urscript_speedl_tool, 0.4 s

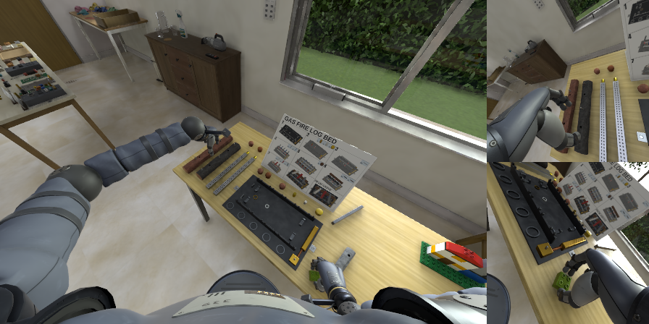R 262 740 63, 0 100 1, 17 -1 99, 33, tips 15 23 124, 23 70 126, 6 70 125, -10 40 66, -22 39 60. L -131 549 518, 0 100 0, -11 0 -99, 54, tips 15 -12 124, 24 -81 126, 6 -81 125, -10 -40 66, -21 -39 60. Base. Head 0 52. Camera 767, 0 78 62, 100 0 0

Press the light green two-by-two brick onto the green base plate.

speedl(in_tool([0.000, -0.001, 0.010, 0.00, 0.00, 0.00]), a=5) # right
rq_move(225) # right
set_thumb([0.007, 0.075, -0.031]) # right
set_index([-0.005, -0.040, -0.014]) # right
set_middle([-0.002, -0.036, -0.016]) # right
set_ring([0.000, 0.001, -0.007]) # right
set_little([0.001, 0.001, -0.004]) # right
speedl(in_tool([0.000, 0.000, 0.000, 0.00, 0.00, 0.00]), a=5) # left
rq_move(110) # left
set_thumb([0.000, 0.000, 0.000]) # left
set_index([0.000, 0.000, 0.000]) # left
set_middle([0.000, 0.000, 0.000]) # left
set_ring([0.000, 0.000, 0.000]) # left
set_little([0.000, 0.000, 0.000]) # left
set_base([0.000, 0.000, 0.000])
set_head([0.00, 0.00])
